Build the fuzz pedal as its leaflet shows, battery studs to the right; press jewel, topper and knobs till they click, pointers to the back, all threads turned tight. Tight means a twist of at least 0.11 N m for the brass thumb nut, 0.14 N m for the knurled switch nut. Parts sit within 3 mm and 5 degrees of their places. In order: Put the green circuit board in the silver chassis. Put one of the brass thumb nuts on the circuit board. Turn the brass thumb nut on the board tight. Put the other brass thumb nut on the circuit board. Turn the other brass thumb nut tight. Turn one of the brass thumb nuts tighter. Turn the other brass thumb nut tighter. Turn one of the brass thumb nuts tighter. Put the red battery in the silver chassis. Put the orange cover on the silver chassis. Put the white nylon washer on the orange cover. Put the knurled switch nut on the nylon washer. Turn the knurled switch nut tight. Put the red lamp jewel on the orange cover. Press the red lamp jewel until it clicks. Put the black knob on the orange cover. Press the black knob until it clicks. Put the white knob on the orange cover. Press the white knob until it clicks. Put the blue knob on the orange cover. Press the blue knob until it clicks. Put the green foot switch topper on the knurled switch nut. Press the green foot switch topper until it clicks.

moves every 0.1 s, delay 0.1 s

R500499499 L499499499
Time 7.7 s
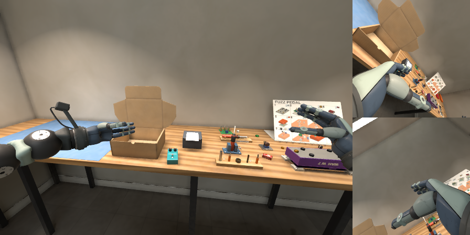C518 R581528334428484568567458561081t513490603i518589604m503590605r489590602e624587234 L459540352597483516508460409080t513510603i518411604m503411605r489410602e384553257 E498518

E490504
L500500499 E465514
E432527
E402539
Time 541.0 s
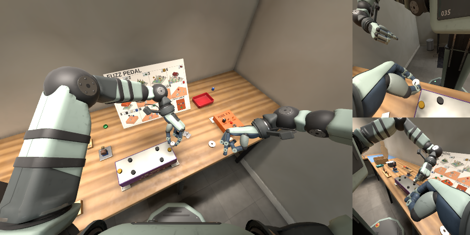C551 R538603294456564438419500558000t518537568i515540605m505537562r492533556e609534257 L496620313480582446406500535006t513474604i513447605m506462552r492464546e446545304 E500552

B508445501
B507446501
B507449501
B507455501
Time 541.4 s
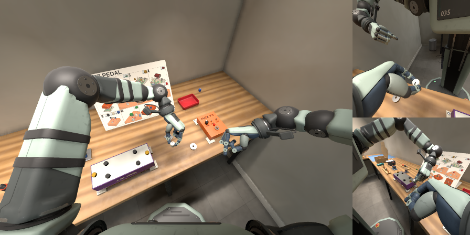C551 R538603294455564438419500558000t518537568i515540605m505537562r492533556e608534257 L495620313480582446406500535006t513474604i513447605m506462552r492464546e444545303 E500552

B505464500
B504474500
B502487500
B503495500
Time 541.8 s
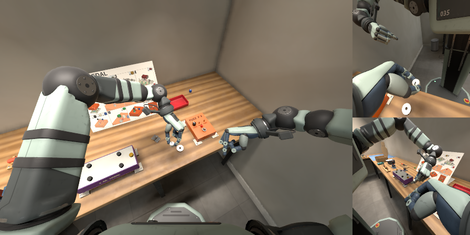C551 R537603294455564438419500558000t518537568i515540605m505537562r492533556e606533257 L494620313479582446406499535006t513474604i513447605m506462552r492464546e442545303 E500552

B510494500
L498500499 B520486501
B531477501
B539471500
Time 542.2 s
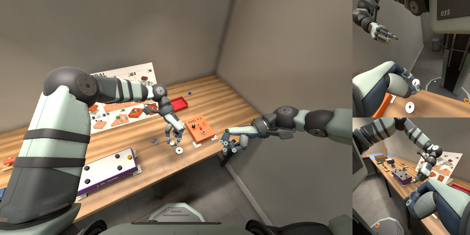C551 R538603295456565438419500558000t518537568i515540605m505537562r492533556e608534257 L496620314480582446406500535006t513474604i513447605m506462552r492464546e444546303 E500552

B546467500
B548465501
B548465501
B547466501
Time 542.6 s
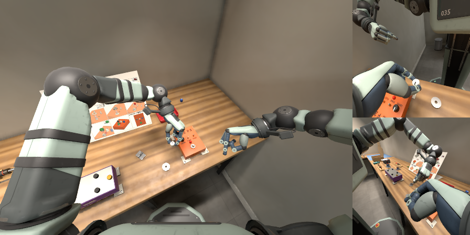C551 R538603294456564438419500558000t518537568i515540605m505537562r492533556e606534254 L495620313480582446406500535006t513474604i513447605m506462552r492464546e442545300 E500552

B543469501
B535474500
B526481500
B516488500
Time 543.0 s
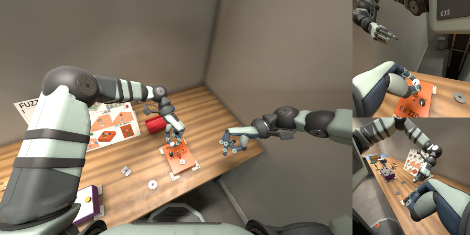C551 R537603293455564437419500558000t518537568i515540605m505537562r492533556e606533254 L494621312479581446406499535006t513474604i513447605m506462552r492464546e442545301 E500552

hold
hold
hold
hold
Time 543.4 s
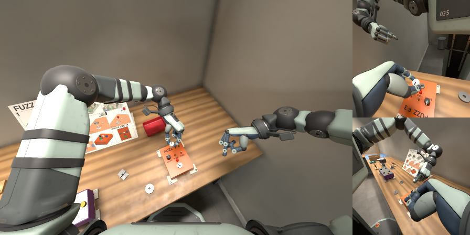C551 R538603294456565438419500558000t518537568i515540605m505537562r492533556e609533257 L495620313480582446406500535006t513474604i513447605m506462552r492464546e445545304 E500552

hold
hold
hold
hold
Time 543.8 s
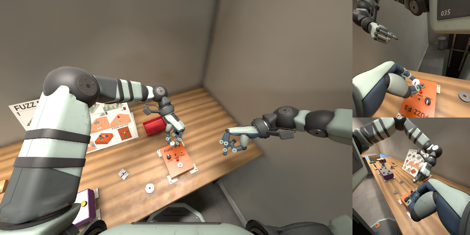C551 R538603294455564438419500558000t518537568i515540605m505537562r492533556e608534256 L495620313480582446406500535006t513474604i513447605m506462552r492464546e444545303 E500552

L498500498
L499507499
L500515499
L501523499
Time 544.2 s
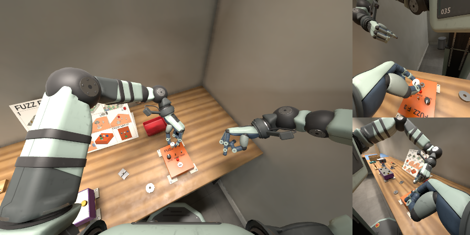C551 R538603294456564438419500558000t518537568i515540605m505537562r492533556e608534257 L496624313480582446406500535006t513474604i513447605m506462552r492464546e446547304 E500552

L501529499
L500529499
L500526498
L500519498
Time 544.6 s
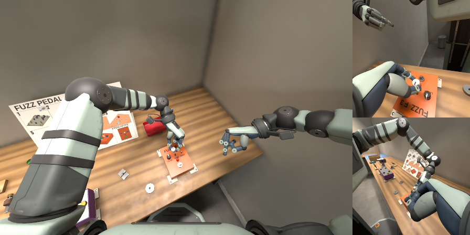C551 R538603294456564438419500558000t518537568i515540605m505537562r492533556e608534257 L496636313480582446406500535006t513474604i513447605m506462552r492464546e449555306 E500552

L500513498
L500507499
hold
hold
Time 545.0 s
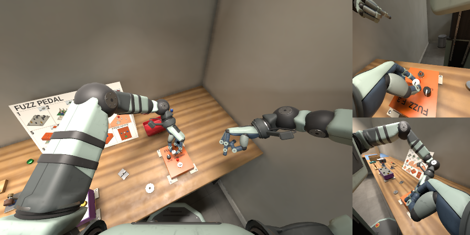C551 R538603294456564438419500558000t518537568i515540605m505537562r492533556e608533257 L497640313480582446406500535006t513474604i513447605m506462552r492464546e450558307 E500552

hold
hold
Lt500490497
L499498499
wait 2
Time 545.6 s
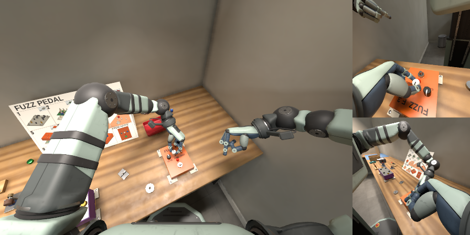C551 R538603294456564438419500558000t518537568i515540605m505537562r492533556e608534257 L496640313480582446406500535006t513474604i513447605m506462552r492464546e450558307 E500552

hold
L500501499
L501503499500499500500
L501504500500498500500
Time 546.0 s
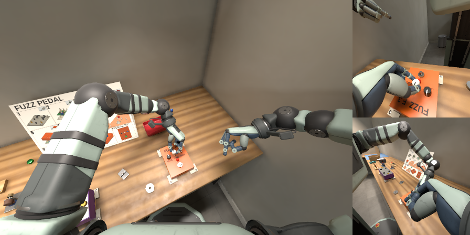C551 R538603294456564438419500558000t518537568i515540605m505537562r492533556e608534257 L497640313480582446406500534006t512474604i513447605m506462552r492464546e450558307 E500552

L501504500500497500500
L501505499
L500505499500498500500
L500505499
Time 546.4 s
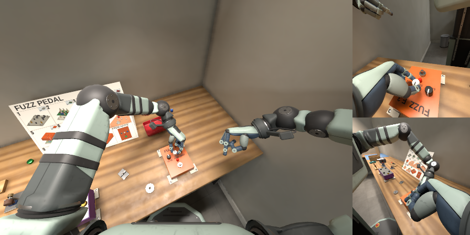C551 R538603294456564438419500558000t518537568i515540605m505537562r492533556e608534257 L498643313482582445405500531006t512474604i513447605m506462552r492464546e450560307 E500552

L499504499
L499504499
L499504499
L499504499
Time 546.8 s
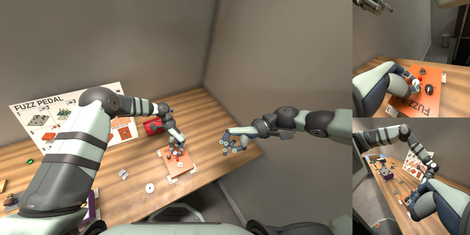C551 R538603294456564438419500558000t518537568i515540605m505537562r492533556e608534257 L498645313482582445405500531006t512474604i513447605m506462552r492464546e450561308 E500552

L499503499
L499502499
hold
hold
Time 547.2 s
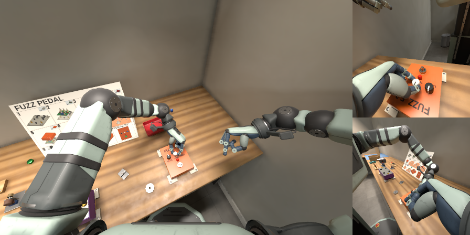C551 R538603294456564438419500558000t518537568i515540605m505537562r492533556e608534257 L498646313482582445405500531006t513473604i513447605m506462552r492464546e450562308 E500552

Lt501494498i501507498
Lt500498500i500502500
Lt500501500i500499500
hold
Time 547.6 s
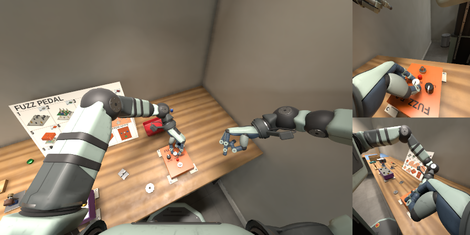C551 R538603294456564438419500558000t518537568i515540605m505537562r492533556e608534257 L498646313482582445405500531008t513475605i513446605m506462552r492464546e450562308 E500552

L499500498i500499500
Lt500501500
Lt499504500i500497500
Lt499505500i500496500
Lt500504500i500497500m500500502r500501501
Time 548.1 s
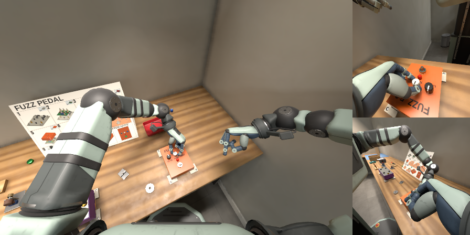C551 R538603294456564438419500558000t518537568i515540605m505537562r492533556e608534257 L498646313482582445405500531011t513477604i513444605m506462552r492464546e450562308 E500552

Lt500502500i500499500m500501505r500501504
Lr500501504
Lm499500505r500501505
Lm499500505r500501505
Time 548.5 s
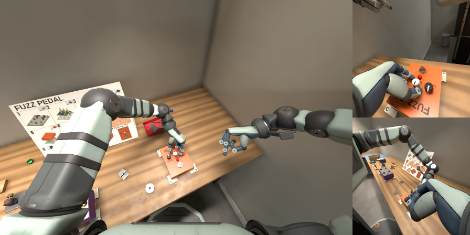C551 R538603294456564438419500558000t518537568i515540605m505537562r492533556e608534257 L498646313482582445405500531015t513480604i513442605m506463557r492465550e450562308 E500552

Lm500500502
L499499499m500500502r500500503
L499498499
L499495499m500500502
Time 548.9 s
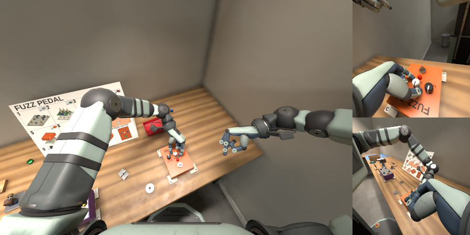C551 R538603294456564438419500558000t518537568i515540605m505537562r492533556e608534257 L498646313482582445405500531015t513480604i513442605m505463561r492466555e450562308 E500552

L499488499501500499500
L499483498503500498500
L498488498507499496500
L497495497511498494500
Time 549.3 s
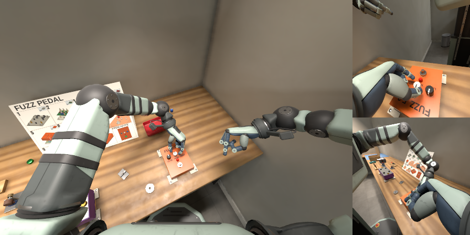C551 R538603294456564438419500558000t518537568i515540605m505537562r492533556e608534257 L498641313484584448405501531015t513480604i513442605m505463562r492466556e450555306 E500552

L497498497512498493500
L497499498511498493500
L498499498508499495500
L498499498505500497500
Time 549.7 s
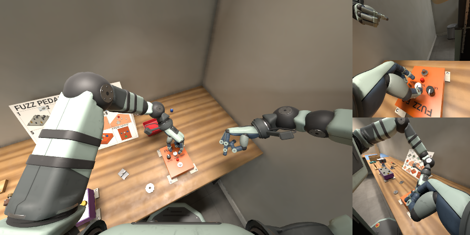C551 R538603294456564438419500558000t518537568i515540605m505537562r492533556e608534257 L497640313494592462404505528015t513480604i513442605m505463562r492466556e451547304 E500552

L499499499502500498500
hold
L499500499
hold
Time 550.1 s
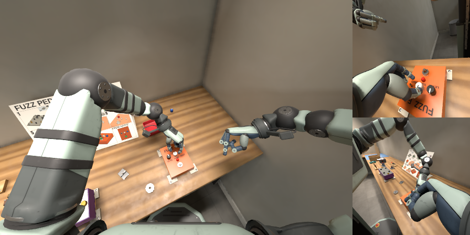C551 R538603294456564438419500558000t518537568i515540605m505537562r492533556e608534257 L497640313496594465404507528015t513480604i513442605m505463562r492466556e451547304 E500552

hold
hold
Lt505498500i500497500m500500501
Lt525487497i500480499m499500514r500501507
Lt540470487i501459492m498474539r498491531
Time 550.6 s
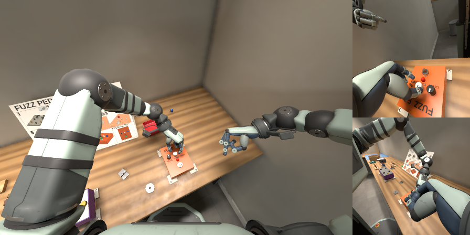C551 R538603294456564438419500558000t518537568i515540605m505537562r492533556e608534257 L497641313496594465404507528014t521477605i513435606m505464566r492467557e451547304 E500552

Lt537455473i506451483m497429535r495454544
Lt515449464i507463481m499413508r493417521
Lt491458469i507480486m500438487r496427497
Lt488478483m501476485
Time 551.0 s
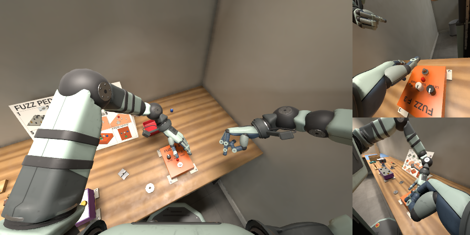C551 R538603294456564438419500558000t518537568i515540605m505537562r492533556e608534257 L497641313496594465404507528026t557421568i520385587m503380595r485394595e451547304 E500552

Lt491493496i501499499r500489491
Lt498506505i495520515m500518510r500503502
Lt495519510i493547523m500561511r502538514
Lt487530509i494564517m501582482r505573498
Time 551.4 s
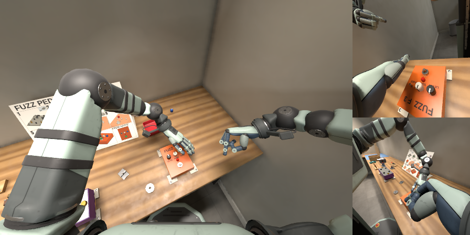C551 R538603294456564438419500558000t518537568i515540605m505537562r492533556e608534257 L497641313496594465404507528006t546421570i516403601m503401603r486395595e451547304 E500552

Lt477537501i498552506m502561463r506571466
Lt478531495i501533497m501526464r503541456
Lt484518496m501505483
Lt492509498i500507498m500501494
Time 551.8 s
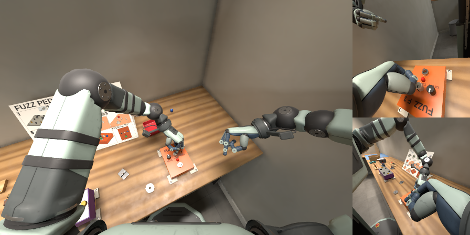C551 R538603294456564438419500558000t518537568i515540605m505537562r492533556e608534257 L497641313496594465404507528000t522459570i515457605m505463565r491466558e451547304 E500552

Lt496504499i500505498m500501497r500500497
L499501498501500500500t499502498i500504499
L499505498t499502498i500501500
L499507498t499501499
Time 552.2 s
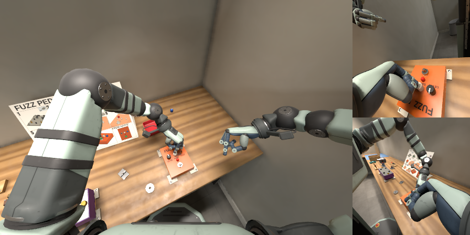C551 R538603294456564438419500558000t518537568i515540605m505537562r492533556e608534257 L497642313496594465404506529000t518463567i515461604m505464562r491466556e451547304 E500552

L499507498i500499500
L499506499
L499507499
L498509499i500499500
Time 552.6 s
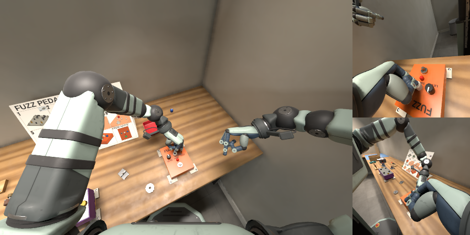C551 R538603294456564438419500558000t518537568i515540605m505537562r492533556e608534257 L497643313496594466404507529000t518463567i515463603m505464562r491466556e451549305 E500552

L497511499i499496501
R499500501 L497512499i499495502
Li499494502
Li498492503
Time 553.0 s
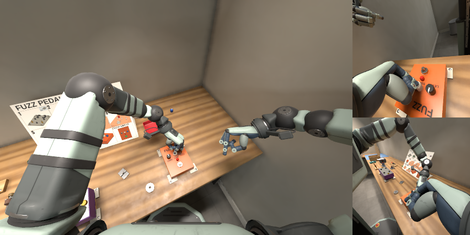C551 R538603295456564438419500558000t518537568i515540605m505537562r492533556e608534259 L498644314497594466405507529000t518464568i515464603m505464562r491466556e451550306 E500552

hold
hold
L496506499
L496498499i498491503
L497490499i499493502
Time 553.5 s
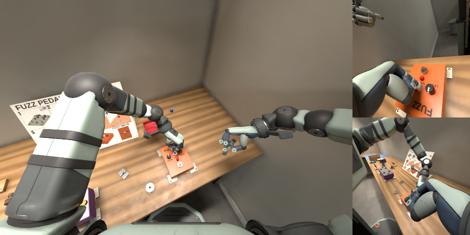C551 R538603295456564438419500558000t518537568i515540605m505537562r492533556e608534258 L497643313496594466404506529000t518463567i514460605m505464562r491466556e451548305 E500552

L499481498i499495501
L499478497i500502500
L499483497i501503499
L499490499i501504499
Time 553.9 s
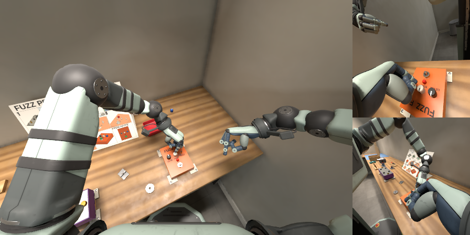C551 R538603294456564438419500558000t518537568i515540605m505537562r492533556e608534257 L497635313496594466404506528000t518463567i514458605m505464562r491466556e450542302 E500552

hold
hold
hold
hold
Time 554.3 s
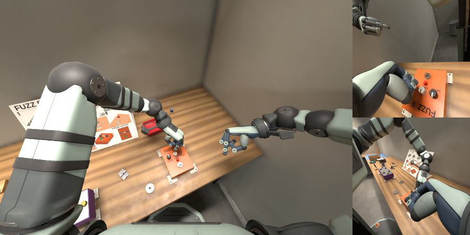C551 R538603294456564438419500558000t518537568i515540605m505537562r492533556e608534257 L497635313496594466404506528000t518463567i515460604m505464562r491466556e450542301 E500552

hold
Ri500501500
Rt500500508i499509502
Rt498491526i498525504
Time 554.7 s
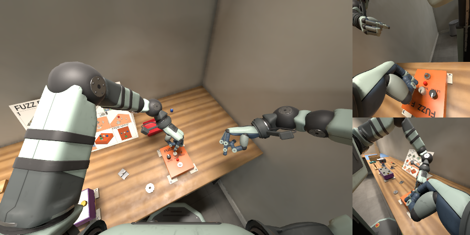C551 R538603294456564438419500558000t518537570i514542605m505537562r492533556e608534257 L497635313496594466404506528000t518463567i515460604m505464562r491466556e450542302 E500552

Rt496470535i498539501
Rt495455526i499538497
hold
Rt499479500
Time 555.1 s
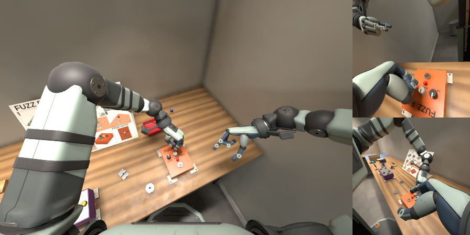C551 R538603294456564438419500558050t513498605i512585605m505537562r492533556e608534257 L497635313496594466404506528000t518463567i515460604m505464562r491466556e450542302 E500552

Rt500491498
hold
hold
R495503507501503500500t500506501i500498501 L493494498499497500500
R491508517501506499500t500510501i500495501 L486487497497493501500
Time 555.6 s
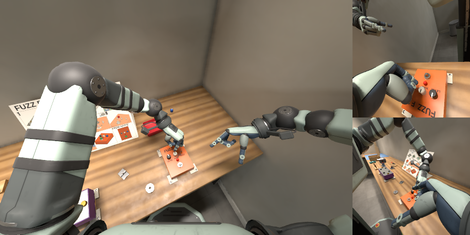C551 R538603295455564438419500558060t513490603i512588604m505537562r492533556e608534258 L497635313496594465404506528000t518463567i515460604m505464562r491466556e449541301 E500552

R487513527502509498500t500512501i500492501 L478481497495490501500
R483516535503511498500t499511500i500490500 L471477496494487502500
R481518540503513497500t499511500i500490500 L468476495493485502500
R481519541503514497500t500511500i500490500 L467476495493485501500
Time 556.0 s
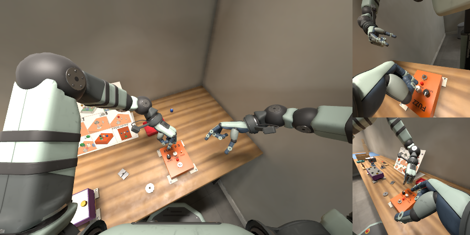C551 R531611311448568448430500571038t512505604i512576605m505537562r492533556e604537269 L485625311501590457400505507000t518463567i515460604m505464562r491466556e438533297 E500552

R481519541503514497500t500507500i500490500 L467478495492486501500
R481519542503514497500t500505500i500495500 L466479494492485501500
R481519542503514497500i500495500 L467481494492485500500
R480519542503515497500i500496500 L467481495492485499500
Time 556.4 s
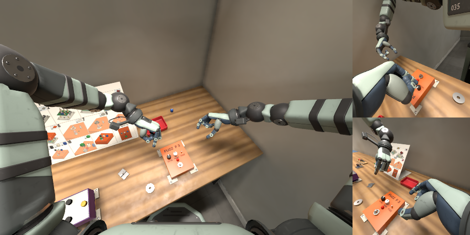C551 R524618328442571460444500583026t512513605i513567605m505537562r492533556e597542282 L473616310510586449401504487000t518463567i515460604m505464562r491466556e425527289 E500552

R480519542502515497500t500499500i500499500 L466481495492485499500
R481519541502514496500t501505499i501494499m500500499r500500499 L466482494492485499500
R481519541502514496500t500501500i500499500m500500501 L466484494492485499500
R481519541502514496500t500501500i500499500m500500501 L467485495492485498500
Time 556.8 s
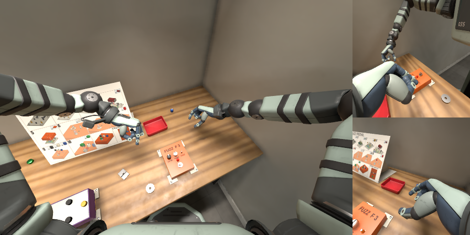C551 R515627347439575475462501593021t513515604i513562605m505537562r492533555e586548294 L459608308524579444407503463000t518463567i515460604m505464562r491466556e411524279 E500552

R481520541502514497500 L467489494492485497500
R481521541502514497500 L467493494493485497500
R482522541501514496500 L471496495494487497500
R483523539501513496500 L476498495495489497500
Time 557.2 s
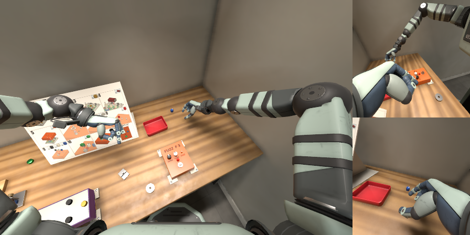C551 R507637366439579489482500598022t512515604i513563605m505537563r492533555e572557303 L445604306541571443418501443000t518463567i515460604m505464562r491466556e399526269 E500552

R484522535501512497500 L482499496496492498500
R487518529501510497500 L489499497498495499500
R491513522501508498500 L496499498499497500500
R495509515501506499500
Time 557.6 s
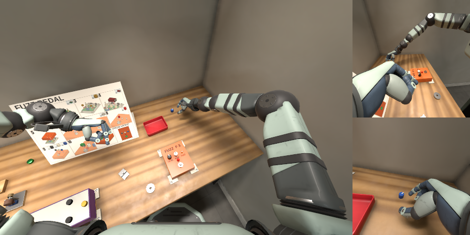C551 R501646381442581499499500600022t512515604i513563605m505537563r492533555e559567307 L438603305550567445425501434000t518463567i515460604m505464562r491466556e396527265 E500552

R498504507 L501499498500500500500
hold
L501499499
hold
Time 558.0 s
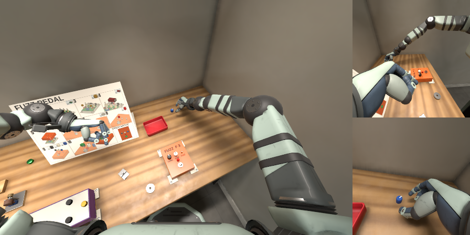C551 R499648384442582502503500600022t512515604i513563605m505537563r492533555e557569308 L438603305550567445425501433000t518463567i515460604m505464562r491466556e395527265 E500552

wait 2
R502499499 L502500499
R503499499 L503500499
R503499499
hold
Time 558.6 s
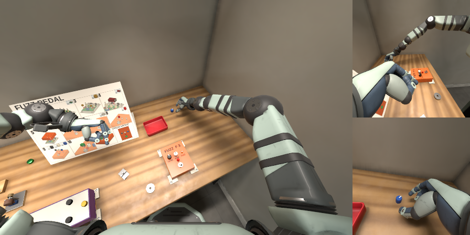C551 R500648384442582502503500600022t512515604i513563605m505537563r492533555e557569307 L438603305550567445425501433000t518463567i515460604m505464562r491466556e395527265 E500552

hold
R495504504500498499500t500501500i500499500
R489510509500497499500t500502500m500500499
R486515508500497500500t500506499i500494499m500500498r500500499
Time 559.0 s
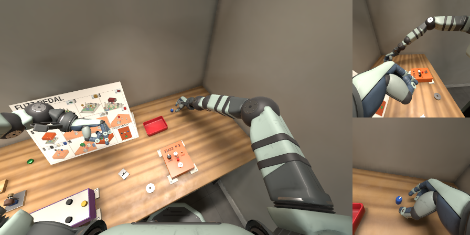C551 R498650387443582500500500600021t512516604i513562605m505537563r492533555e553573308 L438603305550567445425501433000t518463567i515460604m505464562r491466556e395527265 E500552

R487515506500498500500t500499500i500501500m500500499r500500501
R490514503t500504500i500497500r500501500
R494511500t500499501i500501501m500500501r500500501
R498506498
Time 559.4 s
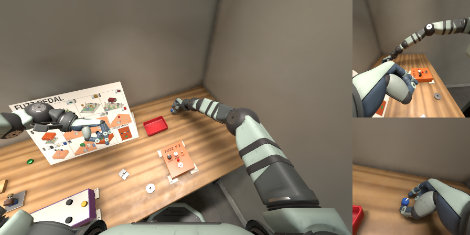C551 R493657389443582499498500600017t513519604i513560605m505536562r492534555e547583307 L438603305550567445425501433000t518463567i515460604m505464562r491466556e396527265 E500552

hold
hold
hold
R501499498500499500500t500505500i500496500
Rt500507500i500494500
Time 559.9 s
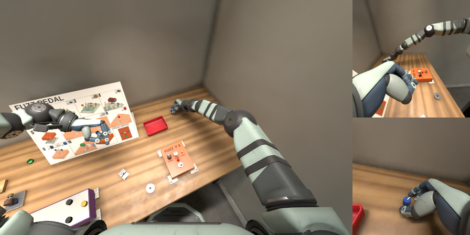C551 R493657389443582498498500600017t512518605i513560606m505536562r492533556e547583307 L438603305550567445425501433000t518463567i515460604m505464562r491466556e395527265 E500552

Ri500494500
Rt500506500i500494500
Rt500506500i500494500
Rt500506500i500493500
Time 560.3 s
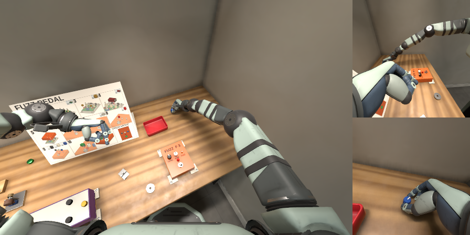C551 R493657389443582498497500600007t513525605i513554606m505536562r492533556e547583307 L438603305550567445425501433000t518463567i515460604m505464562r491466556e395527265 E500552

Rt500504498i500495498
Rt501508497i502491497m500500498r500500498
Rt501512496i502488496m500500497
Ri502489496r500500497
